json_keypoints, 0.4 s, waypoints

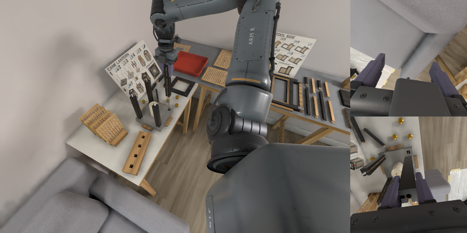R 247 -668 343, 0 1 -100, -92 38 0, 30. L 634 97 176, 0 0 -100, 0 -100 0, 94. Base. Head -86 55. Camera 165 -72 795, 4 -58 -82, -100 -7 0
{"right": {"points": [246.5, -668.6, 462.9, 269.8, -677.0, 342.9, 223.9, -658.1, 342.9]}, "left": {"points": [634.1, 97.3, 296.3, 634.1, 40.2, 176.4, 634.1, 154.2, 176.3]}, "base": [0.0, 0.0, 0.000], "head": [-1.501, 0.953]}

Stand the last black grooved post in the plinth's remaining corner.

{"right": {"points": [245.8, -669.1, 377.6, 255.4, -672.1, 257.6, 236.9, -664.5, 257.6]}, "left": {"points": [634.1, 97.0, 296.5, 634.1, 40.0, 176.5, 634.1, 154.0, 176.5]}, "head": [-1.499, 0.953]}
